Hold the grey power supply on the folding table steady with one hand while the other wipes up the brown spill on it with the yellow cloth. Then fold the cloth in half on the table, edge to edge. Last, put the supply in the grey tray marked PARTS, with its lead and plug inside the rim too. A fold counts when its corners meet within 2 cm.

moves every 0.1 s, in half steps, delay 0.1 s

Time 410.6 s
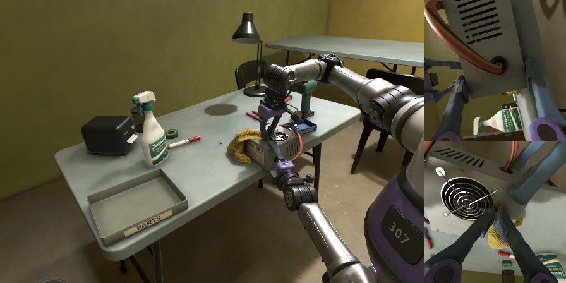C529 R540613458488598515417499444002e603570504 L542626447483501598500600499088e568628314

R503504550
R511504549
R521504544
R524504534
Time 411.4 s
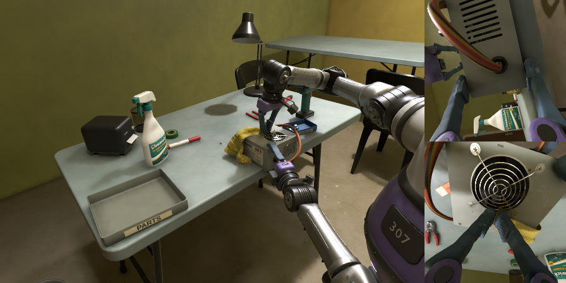C529 R540613470490598516417500444002e609583505 L541626446482500598500600500087e569629314

R489506511
R520506522
R537506530e532568499 L500500502500500500490
R541506532e536562496
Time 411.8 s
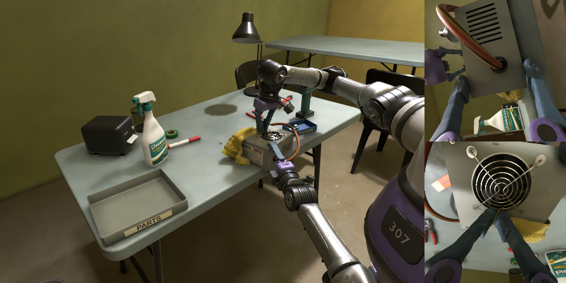C529 R539613473488598515417499444002e609583505 L542626447482500598500600500087e569629314

R539504532e534550495
R535502527e530536495
R522502516e522518498
hold
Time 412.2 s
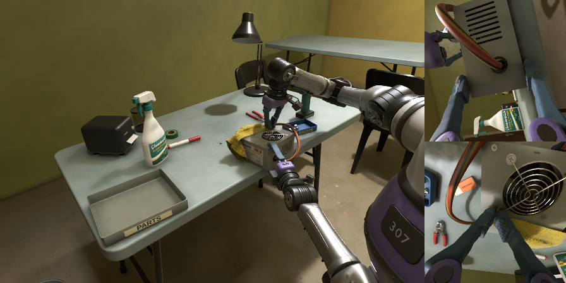C529 R547614479489598515417499444002e616594504 L542626447482500598500600500087e569628314

hold
hold
hold
R500500500
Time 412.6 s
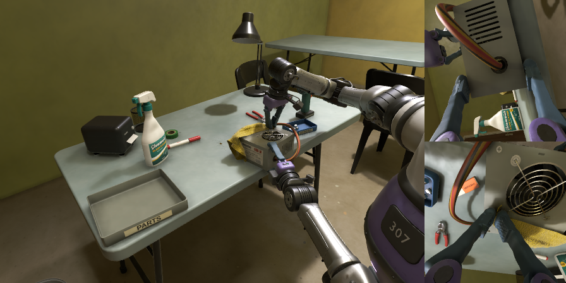C529 R547614480489598516417500444002e617595504 L542626447482500598500600500087e569628314

R498490502
R493470507e490474505
R477460510e483454508
R455466511e471444507
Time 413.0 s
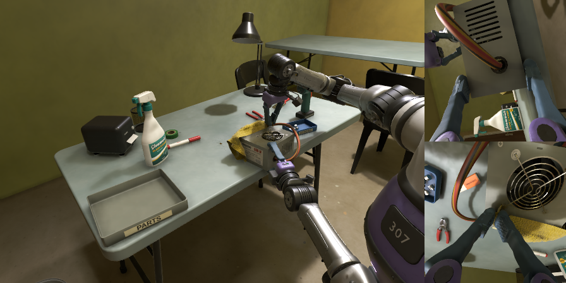C529 R546610481489598516417500444002e616592505 L542626447482500598500600500087e569629314

R435480511e462438504
R418496508
R408510509
R406518509
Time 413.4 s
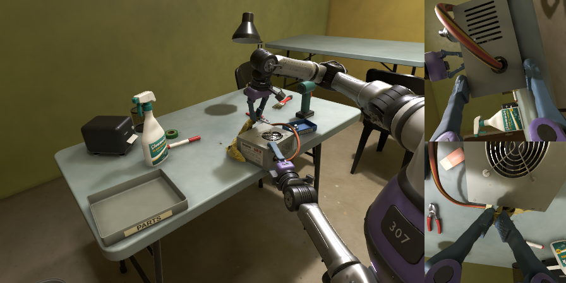C529 R534606483490598515417501444002e608578505 L542626447482500598500600500087e569629314

R411526513
R417536514
R421548518
R428556519e445482477
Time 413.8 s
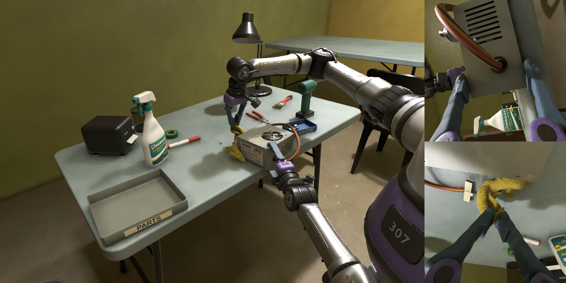C529 R512613486490598516417501444002e595564502 L542626447482500598500600500087e569629314

R432562519e445488475
R434564521e442476468
R448558519e448472467
R471548515e468482477
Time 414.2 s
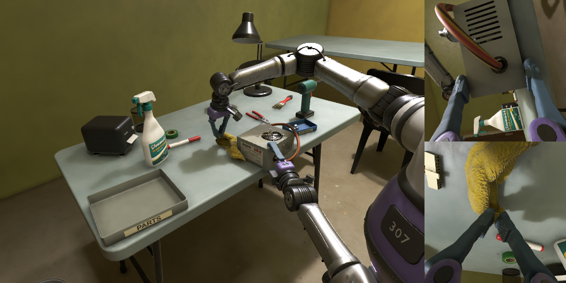C529 R498625489490598515417501444002e582559495 L542626447482500598500600500087e569629314

R497540514e489496493
R514534515
R526522516
R534510519
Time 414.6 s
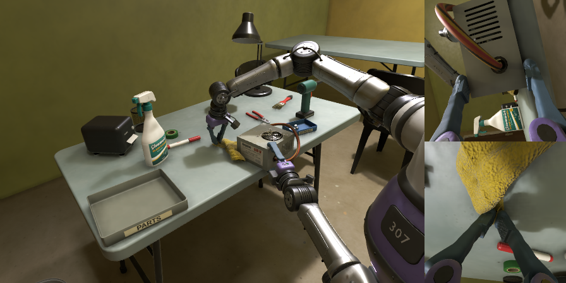C529 R497635493489598516417500444002e578557493 L542626447482500598500600500087e569629314

R536504522
R536504522
R528504517
hold
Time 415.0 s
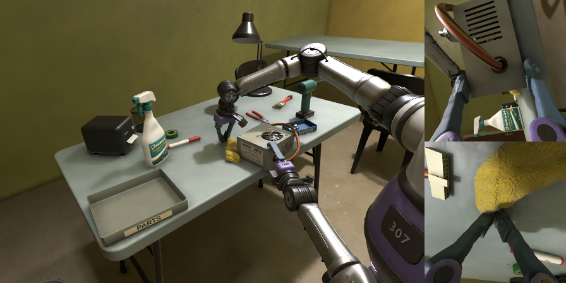C529 R504635497488598515417499444002e586560498 L542626447482500598500600500087e569629314

hold
hold
R504504502
hold
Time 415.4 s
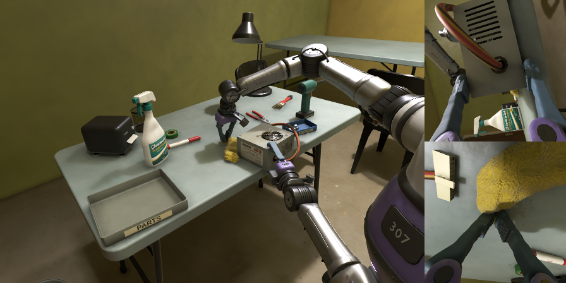C529 R505635498489598515417499444002e588560498 L542626447482500598500600500087e569629314

R504494500
R506472495
R507450487
R504438478
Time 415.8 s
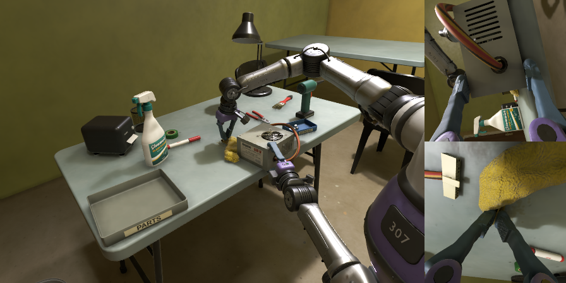C529 R506631497489598516417500444002e589560499 L542626447482500598500600500087e569629314

R501434468498498498500
R496428458496494496500e491476491
R491426453495492494500e482470484
R489426449495494494500e480464480
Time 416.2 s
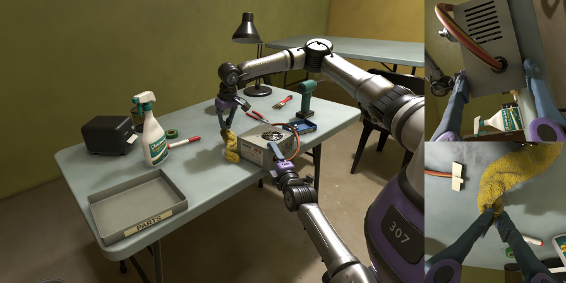C529 R505615489490599513419500441002e590556498 L542626447482500598500600500087e569628314

R489426449496494496500
R491426449496494496500
R491428449494494497500
R491428447494494497500
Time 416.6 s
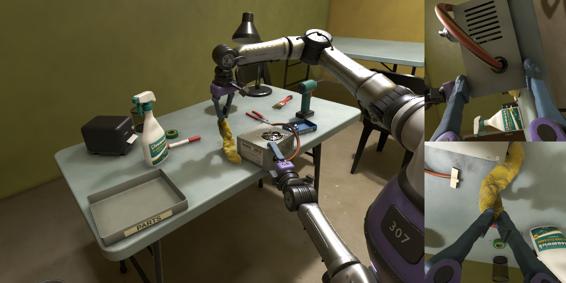C529 R503599478492599510422500438002e585548493 L542626447482500598500600500087e569628314

R493428446496494496500 L500500496
R496428444495494494500 L501500492
R498430444495494494500 L501500488
R498432442496494496500 L501500486
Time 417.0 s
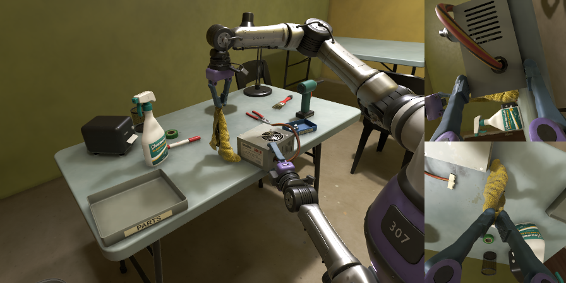C529 R502583466496600505425500434002e581539486 L542626446482500598500600500087e569629314

R498432440496494496500e480472466 L501500486
R500432440496494496500 L501500488
R498438444496494496500 L499500490
R499444452496494496500
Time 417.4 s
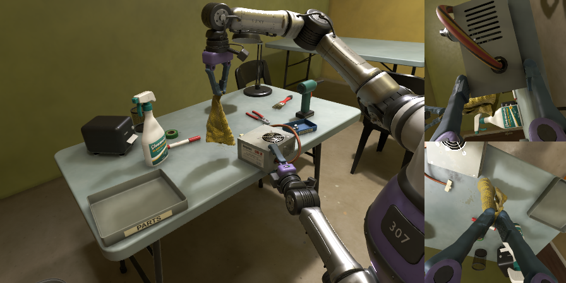C529 R502568453498600502428500431002e577532478 L542626443482500598500600500087e569630311

R500458464496496496500
R500480482
hold
hold
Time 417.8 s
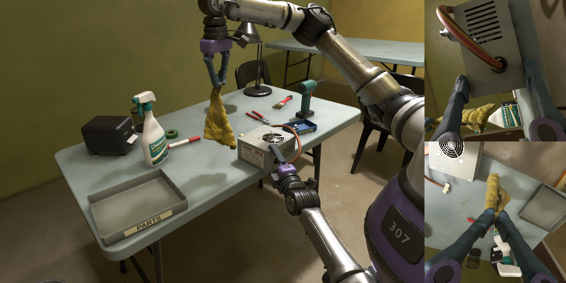C529 R502561446500600500429500429002e574527472 L542626443482500598500600500087e569630310

hold
hold
hold
hold
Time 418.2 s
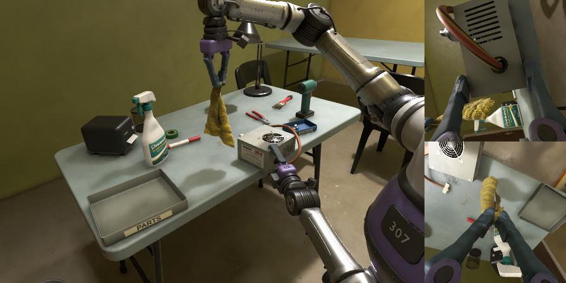C529 R502561446500600500429500429002e574527472 L542626443482500598500600500087e569630310

hold
hold
hold
hold
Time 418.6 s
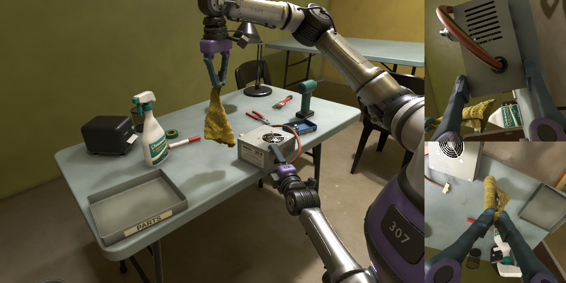C529 R502561446500600500429500429002e574527472 L542626443482500598500600500087e569630310

hold
hold
hold
hold
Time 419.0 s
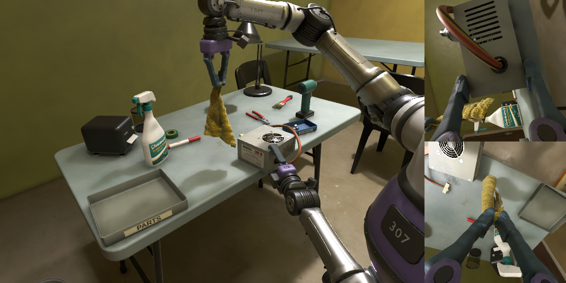C529 R502561446500600500429500429002e574527472 L542626443482500598500600500087e569630310

hold
hold
hold
hold
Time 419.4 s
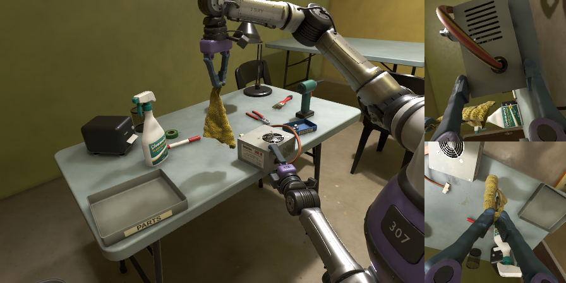C529 R502561446500600500429500429002e574527472 L542626443482500598500600500087e569630310

hold
hold
hold
hold
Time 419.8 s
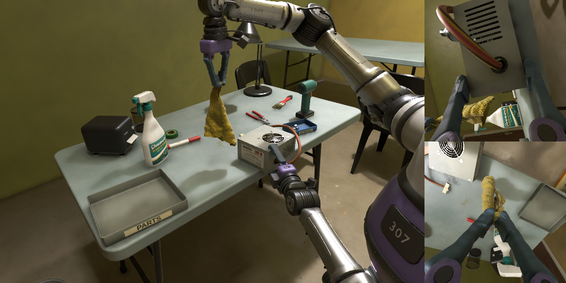C529 R502561446500600500429500429002e574527472 L542626443482500598500600500087e569630310

hold
hold
hold
hold
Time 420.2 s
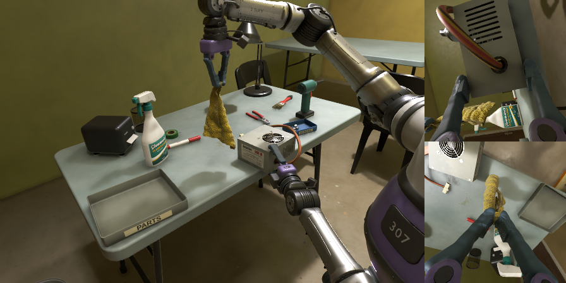C529 R502561446500600500429500429002e574527472 L542626443482500598500600500087e569630310

hold
hold
hold
hold
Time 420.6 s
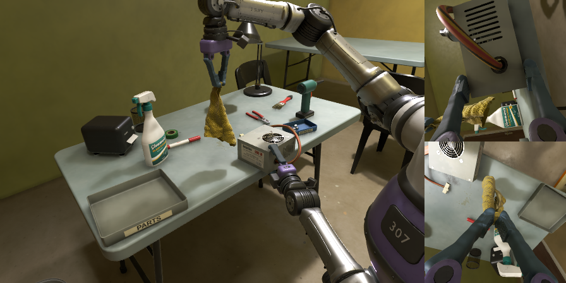C529 R502561446500600500429500429002e574527472 L542626443482500598500600500087e569630310

hold
hold
hold
hold
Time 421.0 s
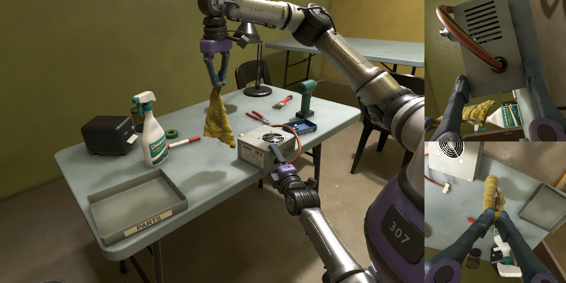C529 R502561446500600500429500429002e574527472 L542626443482500598500600500087e569630310

hold
hold
hold
hold
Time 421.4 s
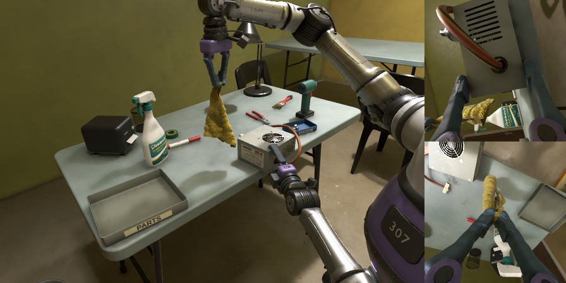C529 R502561446500600500429500429002e574527472 L542626443482500598500600500087e569630310

hold
hold
hold
hold
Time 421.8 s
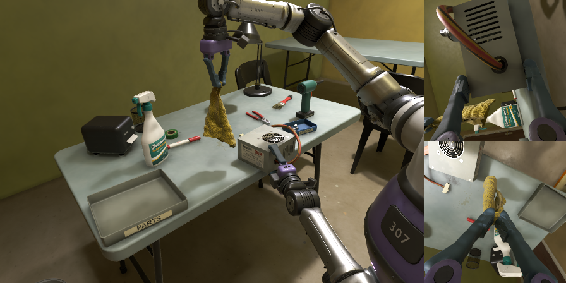C529 R502561446500600500429500429002e574527472 L542626443482500598500600500087e569630310

hold
hold
hold
hold
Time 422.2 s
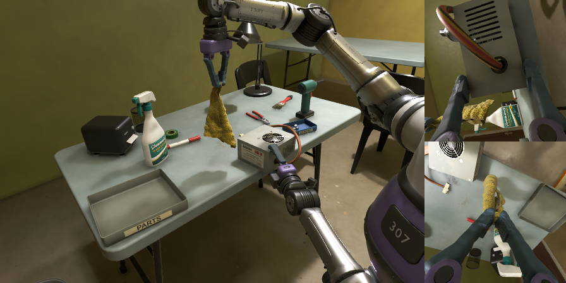C529 R502561446500600500429500429002e574527472 L542626443482500598500600500087e569630310

hold
hold
hold
hold
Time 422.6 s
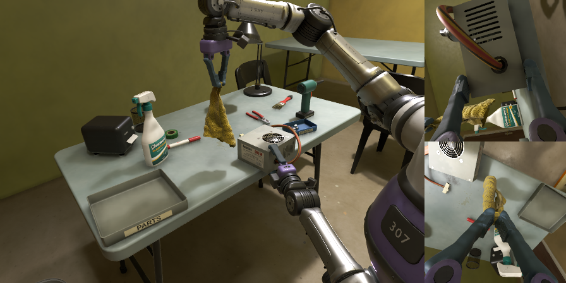C529 R502561446500600500429500429002e574527472 L542626443482500598500600500087e569630310

R500500500500526500500 L500500500500500500513
R500500500500556500500
R500500500500582500500
R500500500500598500500 L502500496
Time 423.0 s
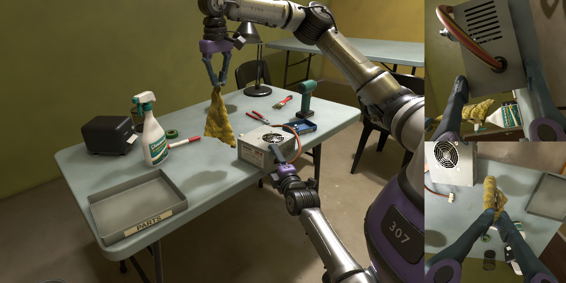C529 R502561447500600500416500445002e575526472 L542626443482500598500600500090e569630310

R500500500500606500500e505488491 L506500475
R500498500500608500500 L508498457
R500500500500608500500 L505494449506498503500
R500500500500608500500e507486489 L501490452511498511500
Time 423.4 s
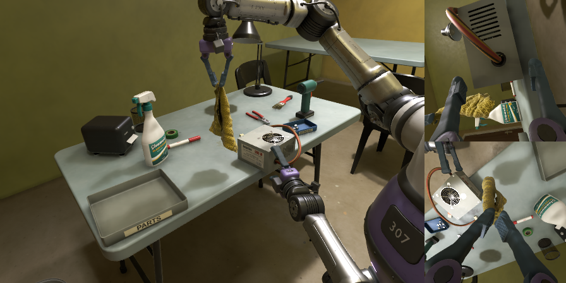C529 R502561447500600500405500530002e576523469 L543625436482500598500600500100e569632305

R500500500500608500500e502496498 L494484458518496518500
R500500500500608500500e500500498 L488480465524494522500
R500500500500608500500e500502500 L485478467527492525500e512516481
R500500500500608500500e500498500 L482476466529490525500e504506483
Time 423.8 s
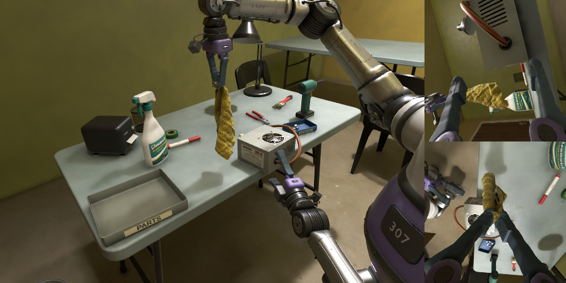C529 R502561447500600500457500590002e577521468 L541622427480482596485598515100e573637297

R500500500500608500500e500500502 L482476466529490525500e503502488
R500500500500608500500e500498500 L486478465527492525500e497498490
R500500500500608500500e500500500 L486478465527492525500e491492495
R500500500500606500500e502498498 L484476465529492525500
